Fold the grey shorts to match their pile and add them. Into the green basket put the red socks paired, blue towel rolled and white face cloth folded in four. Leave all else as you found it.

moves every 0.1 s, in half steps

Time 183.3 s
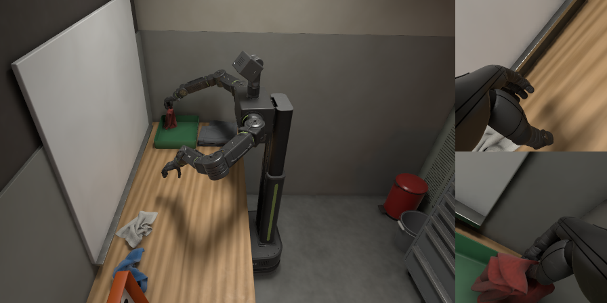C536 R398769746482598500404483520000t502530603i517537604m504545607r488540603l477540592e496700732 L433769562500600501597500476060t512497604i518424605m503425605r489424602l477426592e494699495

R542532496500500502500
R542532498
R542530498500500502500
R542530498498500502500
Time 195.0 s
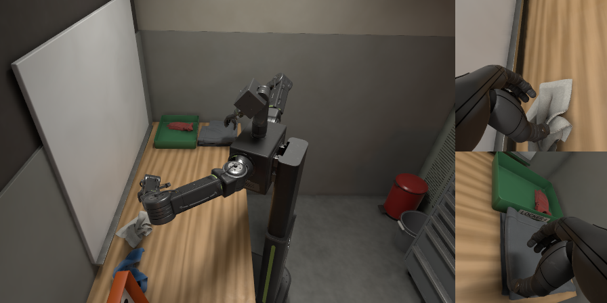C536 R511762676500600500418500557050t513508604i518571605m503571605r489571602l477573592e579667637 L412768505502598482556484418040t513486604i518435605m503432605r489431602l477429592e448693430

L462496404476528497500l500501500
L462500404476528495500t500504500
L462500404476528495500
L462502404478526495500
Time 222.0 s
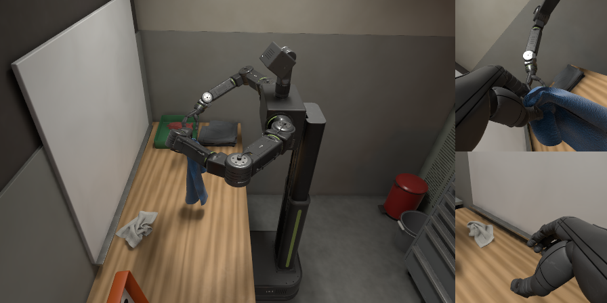C536 R453732623501582443406481471050t513508604i518571605m503571605r489571602l477573592e536677688 L461694532500591542484542411002t513466605i519450607m500452608r489461602l477460592e514665449

hold
hold
hold
hold
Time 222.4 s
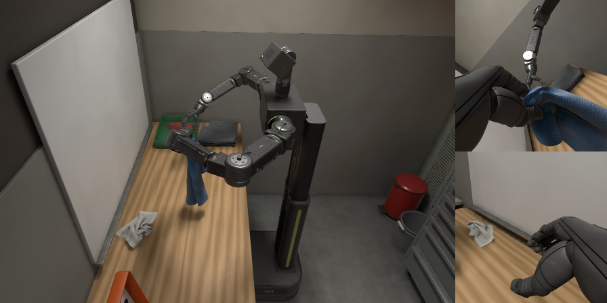C536 R453732623501582443406481471050t513508604i518571605m503571605r489571602l477573592e536677688 L462694532500591542484541411002t513466605i519450607m500452608r489461602l477460592e514665449

hold
hold
hold
hold
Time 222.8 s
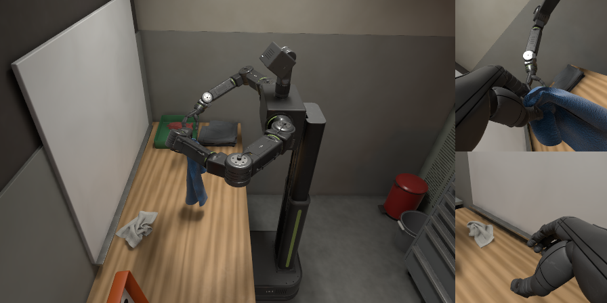C536 R453732623501582443406481471050t513508604i518571605m503571605r489571602l477573592e536677688 L461694532500591542484542411002t513466605i519450607m500452608r489461602l477460592e514665449

hold
hold
hold
hold
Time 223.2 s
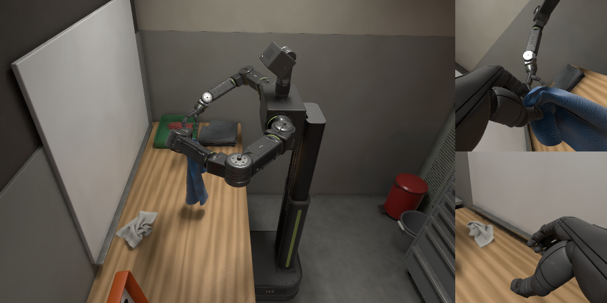C536 R453732623501582443406481471050t513508604i518571605m503571605r489571602l477573592e536677688 L462694532500591542484542411002t513466605i519450607m500452608r489461602l477460592e514665449

hold
hold
hold
hold
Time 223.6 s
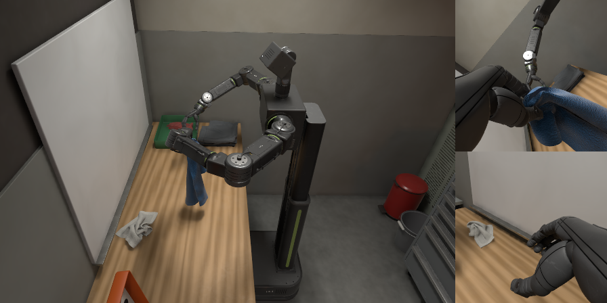C536 R453732623501582443406481471050t513508604i518571605m503571605r489571602l477573592e536677688 L461694532500591542484541411002t513466605i519450607m500452608r489461602l477460592e514665449

hold
hold
hold
hold
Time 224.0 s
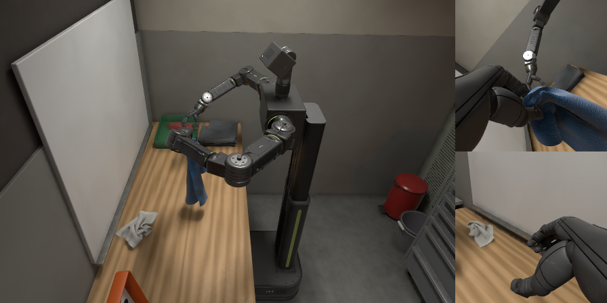C536 R453732623501582443406481471050t513508604i518571605m503571605r489571602l477573592e536677688 L461694532500591542484542411002t513466605i519450607m500452608r489461602l477460592e514665449

hold
hold
hold
hold
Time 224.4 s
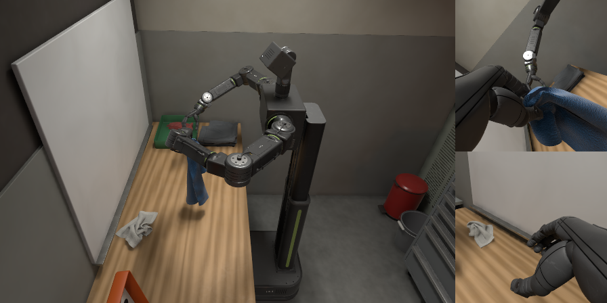C536 R453732623501582443406481471050t513508604i518571605m503571605r489571602l477573592e536677688 L461694532500591542484542411002t513466605i519450607m500452608r489461602l477460592e514665449

hold
hold
hold
hold
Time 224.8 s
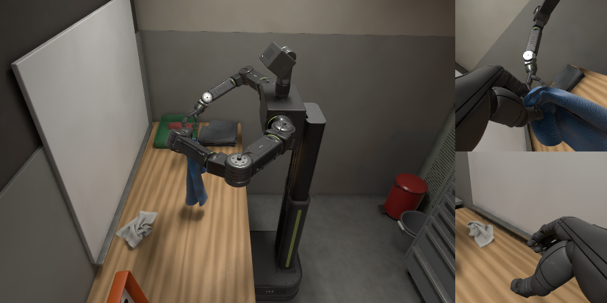C536 R453732623501582443406481471050t513508604i518571605m503571605r489571602l477573592e536677688 L461694532500591542484542411002t513466605i519450607m500452608r489461602l477460592e514665449

hold
hold
hold
hold
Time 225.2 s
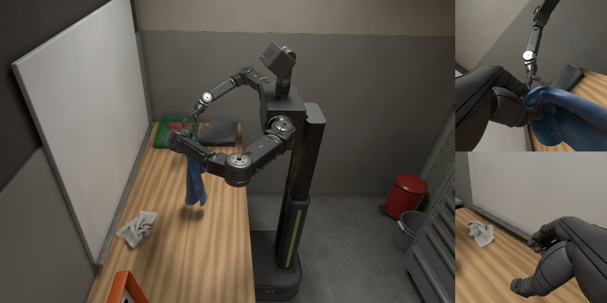C536 R453732623501582443406481471050t513508604i518571605m503571605r489571602l477573592e536677688 L461694532500591542484542411002t513466605i519450607m500452608r489461602l477460592e514665449

hold
hold
hold
hold
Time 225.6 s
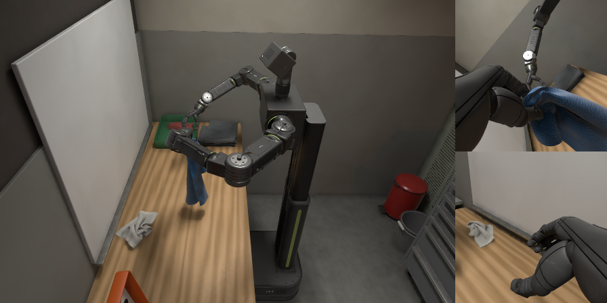C536 R453732623501582443406481471050t513508604i518571605m503571605r489571602l477573592e536677688 L461694532500591542484542411002t513466605i519450607m500452608r489461602l477460592e514665449

hold
hold
hold
hold
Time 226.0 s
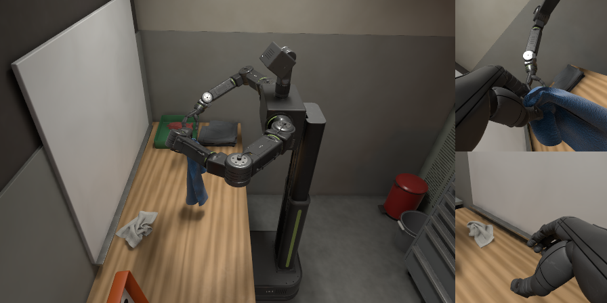C536 R453732623501582443406481471050t513508604i518571605m503571605r489571602l477573592e536677688 L461694532500591542484542411002t513466605i519450607m500452608r489461602l477460592e514665449

hold
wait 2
R504496498t500501500r500499500
R510490488496502500500t500505500i500495500m500495500r500495500l500495500
R519482475490502498500
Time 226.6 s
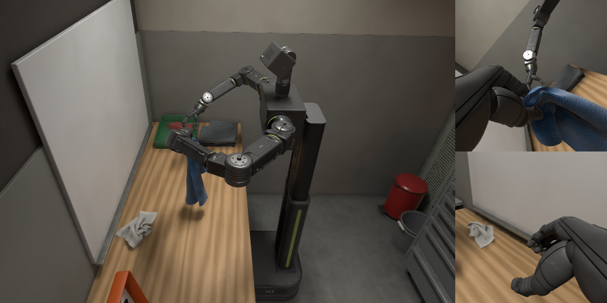C536 R454731622501581442406481472045t513511604i517568605m503568605r489568602l477569592e537677688 L461694532500591542484541411002t513466605i519450607m500452608r489461602l477460592e514665449

R532474457484504493500i500498500m500499500
R538468445480506491500t501516498i500493499m500496499
R542466438476508489500t500503500i500498500m500499500
R543468434476508489500t500497500i501500500
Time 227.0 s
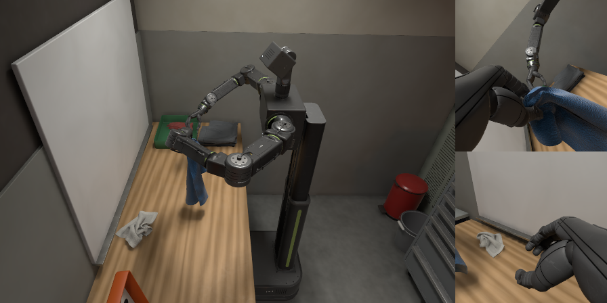C536 R459726613502574433404483477033t513519604i517563605m503565605r489566602l477568592e538675689 L462694532500591542484542411002t513466605i519450607m500452608r489461602l477460592e514665449

R543472434474508489500i500503501
R541476434476508489500i500502500
R537482437476508489500
R532484439478506491500
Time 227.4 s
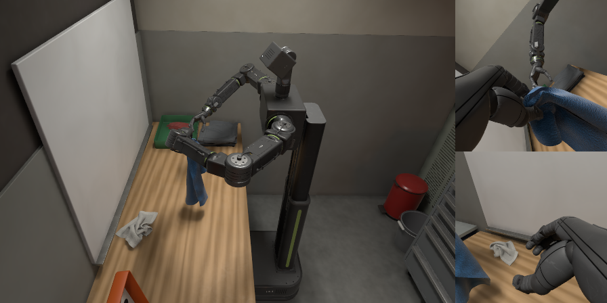C536 R466722602503564423402486484040t513513604i518566605m503566605r489566602l477568592e538673689 L462694532500591542484542411002t513466605i519450607m500452608r489461602l477460592e514665449

R532488439478506491500e496534496
R533490435478506489500e502562494
R533492433476510489500e508588490
R529488433474510489500
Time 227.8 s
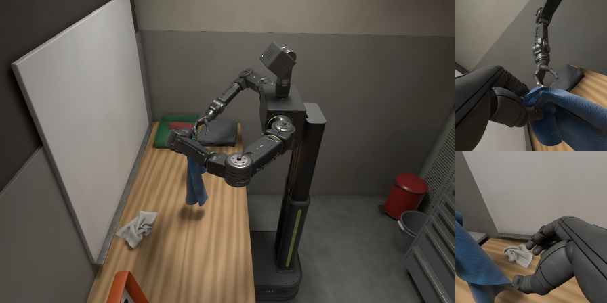C536 R471720591505554416401490488040t513513604i518566605m503566605r489566602l477568592e537681688 L462694532500591542484542411002t513466605i519450607m500452608r489461602l477460592e514665449

R529494433474510489500
R527496431474510489500
R525498431474510491500
R523500431474510491500
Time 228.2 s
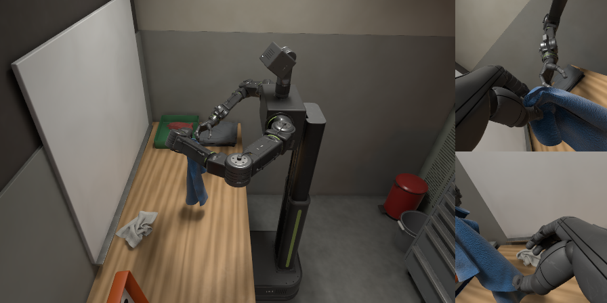C536 R475719579503541409400495495040t513513604i518566605m503566605r489566602l477568592e538696684 L461694532500591542484542411002t513466605i519450607m500452608r489461602l477460592e514665449

R521502433478508491500
R519504431482506491500
R517506431488504496500
R515512429
